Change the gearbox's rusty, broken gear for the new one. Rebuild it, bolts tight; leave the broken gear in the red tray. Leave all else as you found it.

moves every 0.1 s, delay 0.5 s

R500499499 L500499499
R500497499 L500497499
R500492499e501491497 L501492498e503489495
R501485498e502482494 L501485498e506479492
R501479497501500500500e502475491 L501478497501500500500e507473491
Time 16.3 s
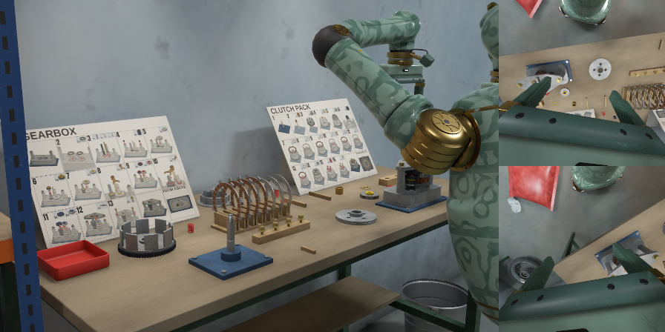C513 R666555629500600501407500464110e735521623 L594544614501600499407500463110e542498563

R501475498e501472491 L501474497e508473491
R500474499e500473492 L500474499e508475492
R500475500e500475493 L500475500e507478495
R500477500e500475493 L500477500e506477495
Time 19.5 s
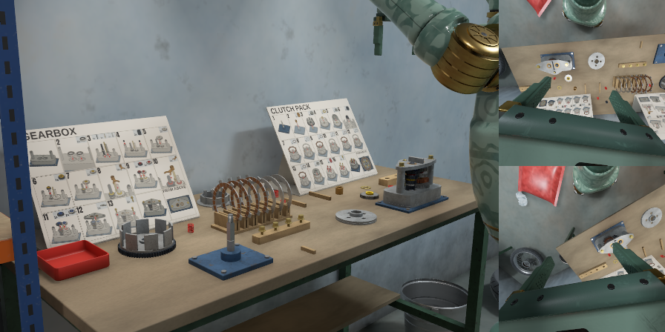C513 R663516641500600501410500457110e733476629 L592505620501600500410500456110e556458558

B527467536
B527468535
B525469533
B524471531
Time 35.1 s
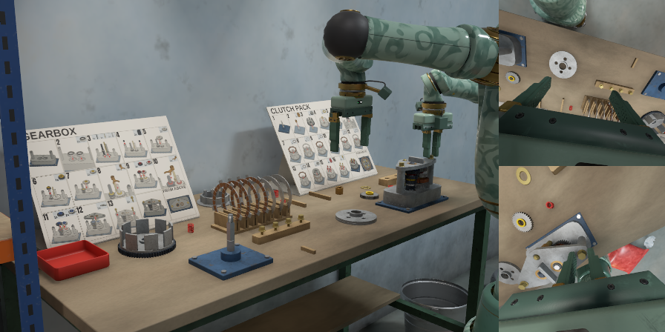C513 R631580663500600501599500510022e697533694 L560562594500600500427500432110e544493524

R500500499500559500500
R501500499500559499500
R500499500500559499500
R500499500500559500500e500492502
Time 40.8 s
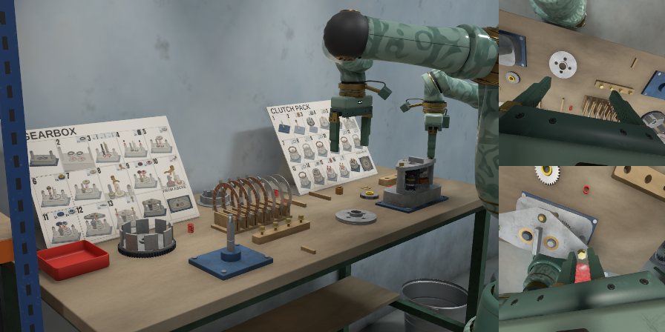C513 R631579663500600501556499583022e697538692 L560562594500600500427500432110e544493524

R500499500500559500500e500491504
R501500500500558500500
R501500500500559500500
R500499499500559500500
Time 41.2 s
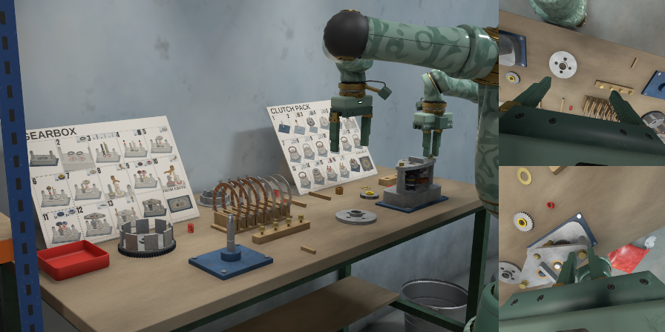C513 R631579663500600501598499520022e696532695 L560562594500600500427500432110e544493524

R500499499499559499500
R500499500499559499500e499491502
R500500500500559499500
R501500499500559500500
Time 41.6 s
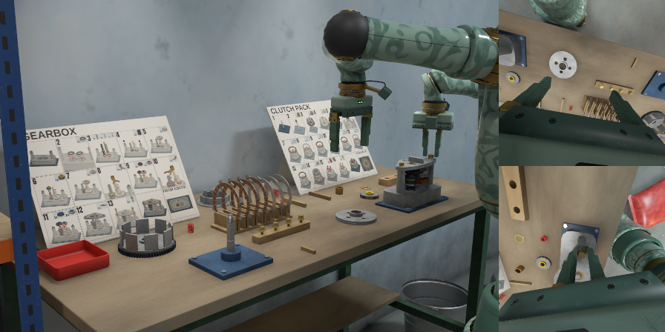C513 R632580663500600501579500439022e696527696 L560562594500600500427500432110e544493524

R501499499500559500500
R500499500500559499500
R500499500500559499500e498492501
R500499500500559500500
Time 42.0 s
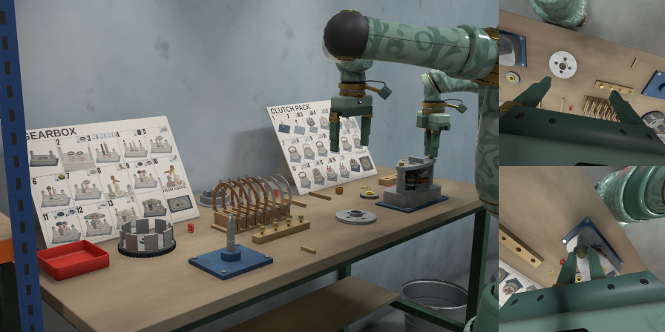C513 R631579663500600500492500400022e695523697 L560562594500600500427500432110e544493524

R501500500500546500478
R500500500500523500500
R500500499
hold
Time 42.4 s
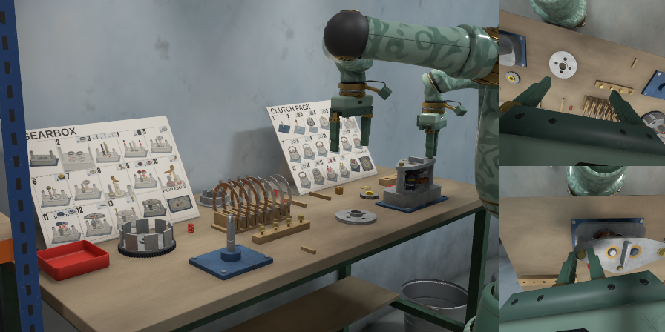C513 R631579663500600500426500433022e694518698 L560562594500600500427500432110e544493524

R500500499500486500500
R500500499500463500500
R500500499500447501500
R500500499500441501500e502513498
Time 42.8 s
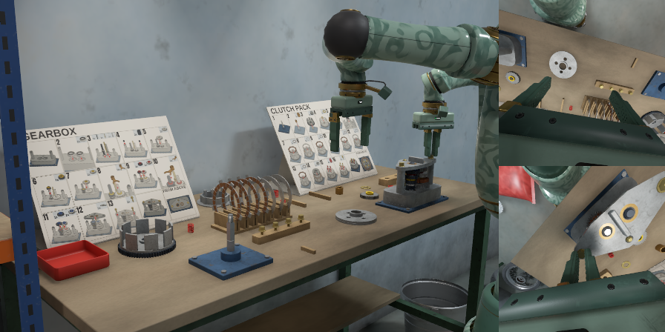C513 R632579663500600500402500480012e694516699 L560562594500600500427500432110e544493524

R500500499500440500500
R500500499499440500500
R500500499499441501500
R500500499500441501500e502513497
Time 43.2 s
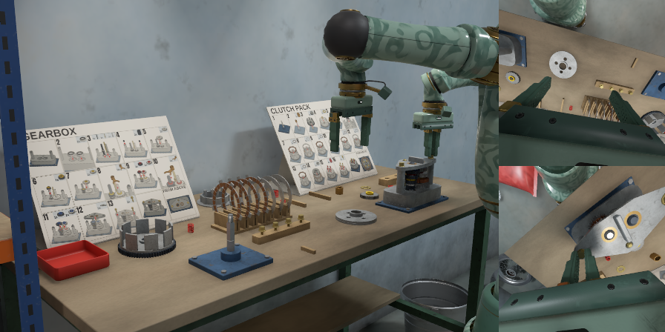C513 R632579663500600500414500448012e695518698 L560562594500600500427500432110e544493524

R500500499500441500500
R500500499500441500500
R500500500500441501500
R500500500499441501500e503514496
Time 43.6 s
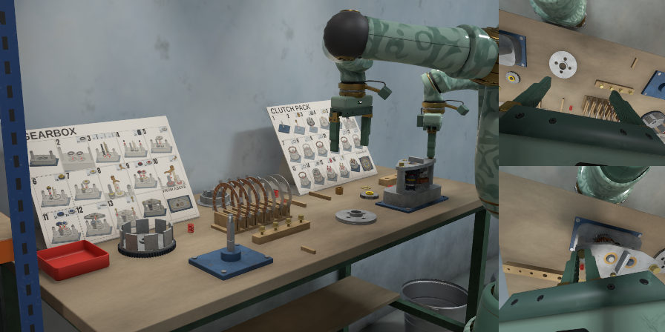C513 R632579663500600500496500400012e695522698 L560562594500600500427500432110e544493524

R500500500500441501500
R500500500500441501500
R500500500500441501500e501513495
R500500500500441501500
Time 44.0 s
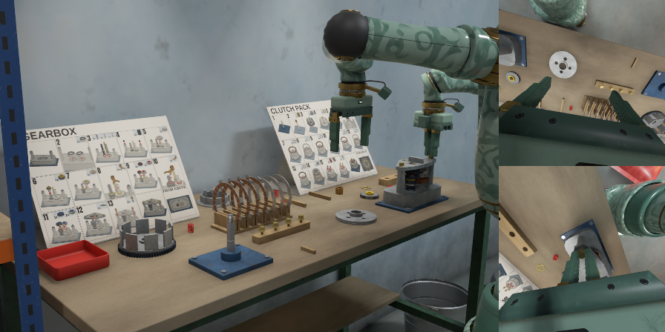C513 R632579663500600501574500432012e696527696 L560562594500600500427500432110e544493524

R500500500500441501500e501514494
R500500500500441501500
R500500500500441501500e501515492
R500500500500441501500
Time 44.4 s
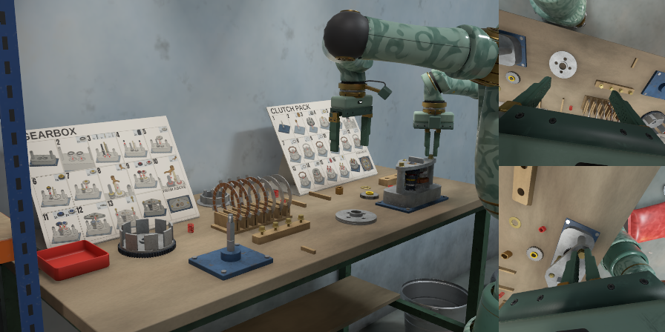C513 R632579663500600500600500502012e696532695 L560562594500600500427500432110e544493524

R500500500500441501500
R500500500500441500500e500515492
R500500500500441500500
R500500500499441501500
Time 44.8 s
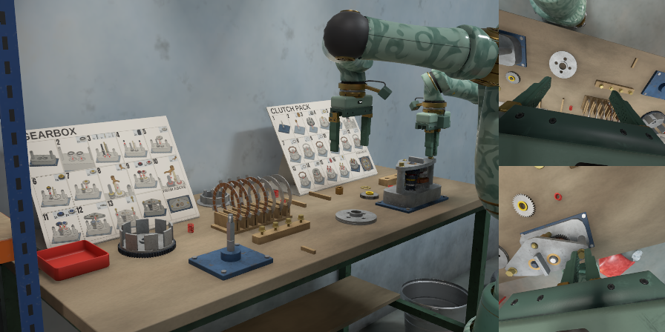C513 R632579663500600501554499584012e697538692 L560562594500600500427500432110e544493524

R500500500499454501500e500513492
R500500500500477500500
hold
hold
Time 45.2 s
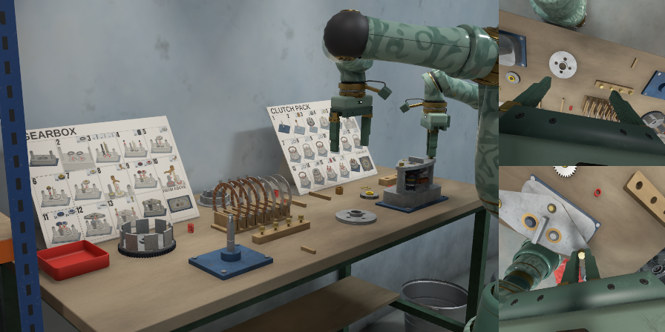C513 R631579663500600501481499598012e697543689 L559562594500600500427500432110e544493524

R500500500500500500510
hold
hold
hold
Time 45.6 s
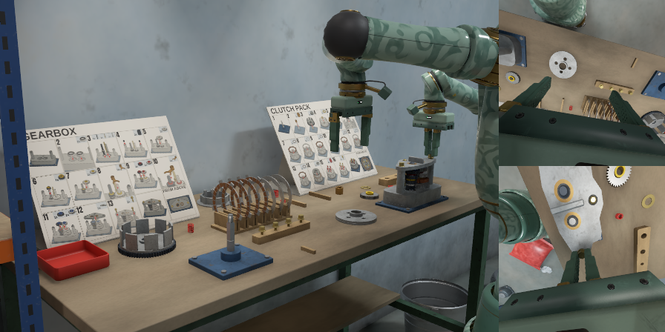C513 R631579663500600500433500575012e697547687 L560562594500600500427500432110e544493524

R501499499500504500500
R501499499500524500500
R500500500500546500500e501489506
R500500500500557500500
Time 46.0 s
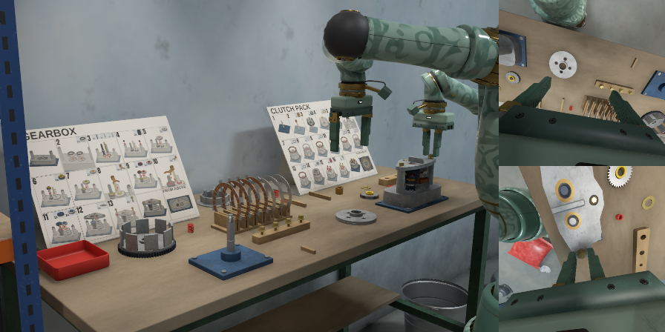C513 R631579663500600500433500575022e697547687 L560562594500600500427500432110e544493524

R500499500500559500500
R501499500500559500500e499487507
R500499500500559500500
R500500499500559499500
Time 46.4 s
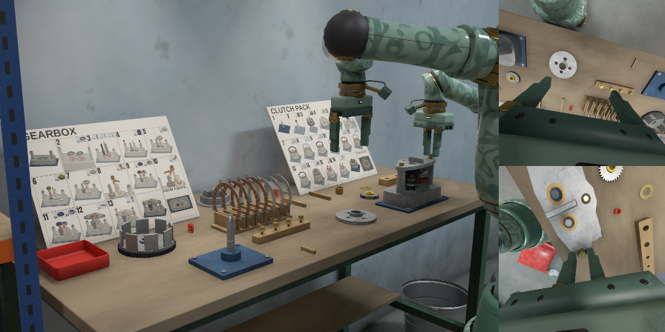C513 R631579663500600500473500596022e697544689 L560562594500600500427500432110e544493524

R500499500500559499500e498487506
R500499500500559500500
R501499500500559500500
R501499499500559499500
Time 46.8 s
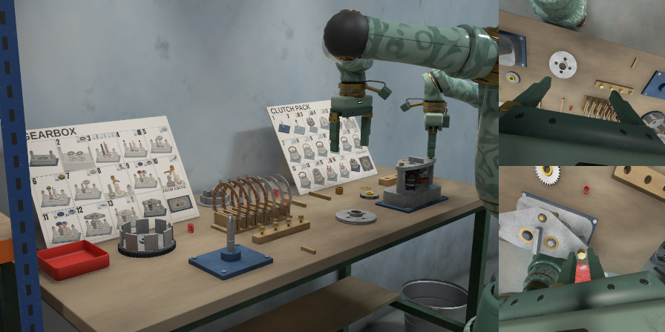C513 R631579663500600501556500583022e697538692 L560562594500600500427500432110e544493524

R500500499500559499500e498489504
R500500500500559500500
R500499500500559500500
R501499500500559499500
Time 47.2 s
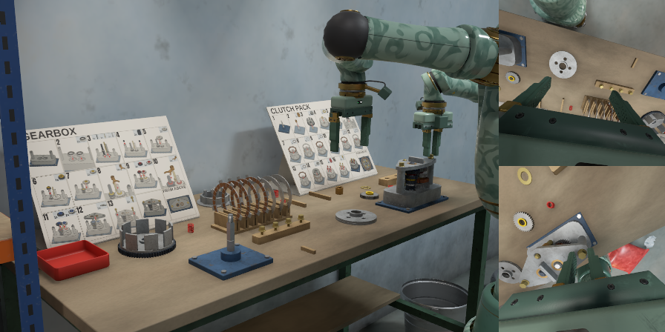C513 R632579663500600501600500510022e697532694 L560562594500600500427500432110e544493524

R501500500500559499500e499491502
R500500499500558500500
R500499499500559500500
R500499500500559499500
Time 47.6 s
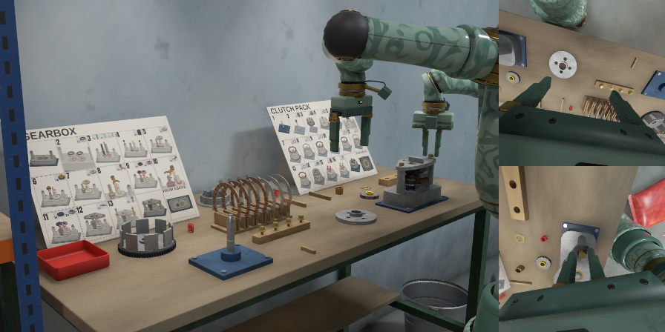C513 R631579663500600500579500438022e696527696 L560562594500600500427500432110e544493524

R500499500500559499500
R500500499500559500500e499492502
R501500499500559500500
R501499500500559500500
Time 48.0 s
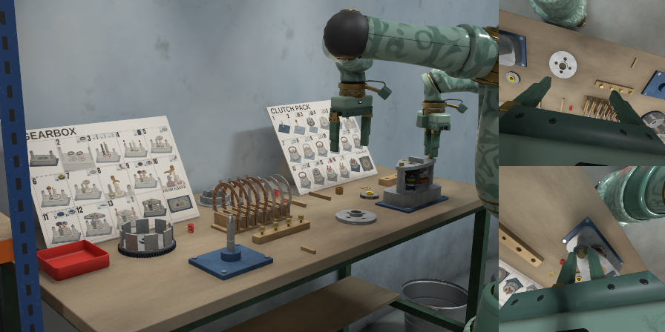C513 R631579663500600500503500400022e695523697 L560562594500600500427500432110e544493524

R500499500500555500478
R500499500500535500500
hold
hold
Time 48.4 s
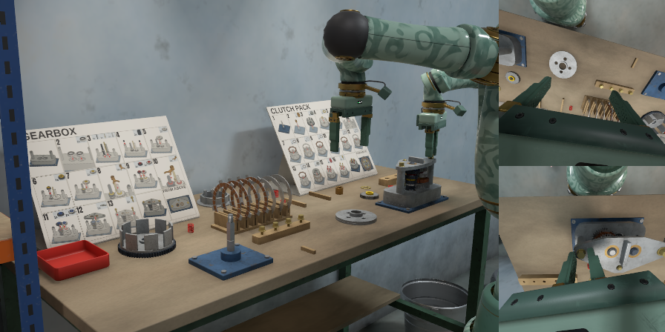C513 R632579663500600500419500442022e694518698 L560562594500600500427500432110e544493524

R500499499500496500500
R500499499500476500500
R500499499499453501500e503511499
R500499499499442501500
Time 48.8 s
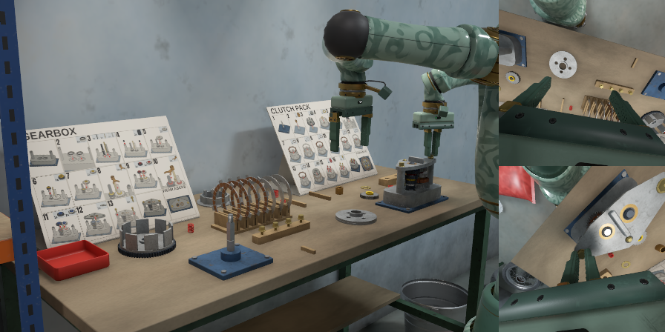C513 R632579663500600500402500480012e694515699 L560562594500600500427500432110e544493524

R500499499500441501500
R500499499500441501500e501512497
R500499499500441500500
R500499499500441500500
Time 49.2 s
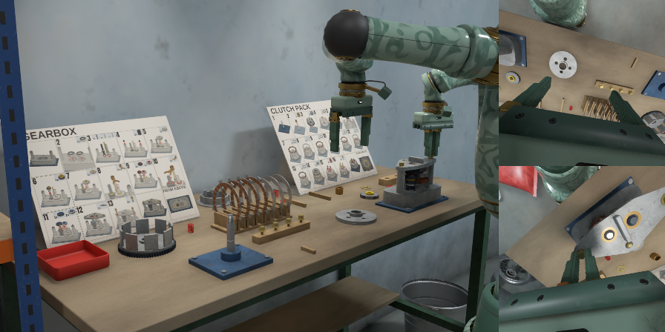C513 R632579663500600500421500439012e694517699 L560562594500600500427500432110e544493524

R500499499500441501500
R500499499499441501500e502513496
R500499499499441500500
R500499499500441501500
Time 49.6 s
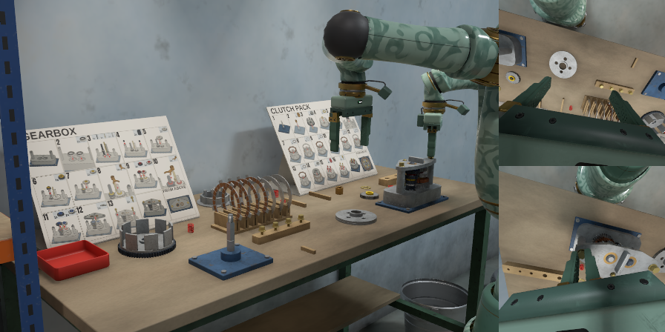C513 R632579663500600500485500401012e695522698 L560562594500600500427500432110e544493524

R500499499500441501500
R500499499500441501500e502513496
R500499499500441501500
R500499499500441501500
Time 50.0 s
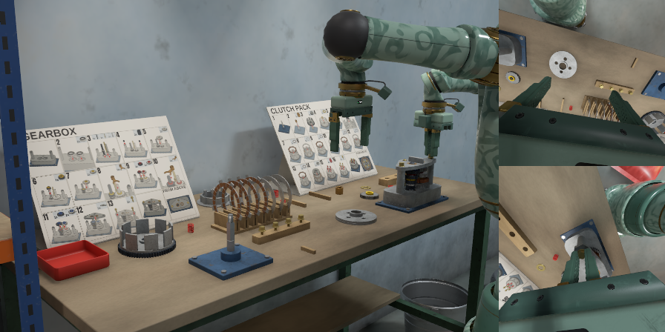C513 R632579663501600500574500432012e696526696 L560562594500600500427500432110e544493524

R500499499500441500500e501514495
R500499499499440500500
R500499499499440501500
R500499499499441501500e502515493
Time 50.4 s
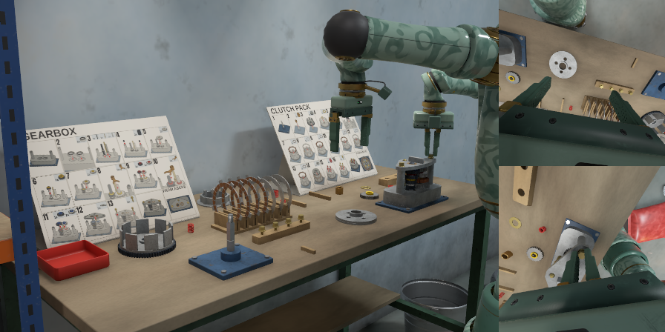C513 R632579663500600501599500513012e696531695 L560562594500600500427500432110e544493524

R500499500500441501500
R500499500500441501500
R500499500500441501500e500515492
R500499500500441500500
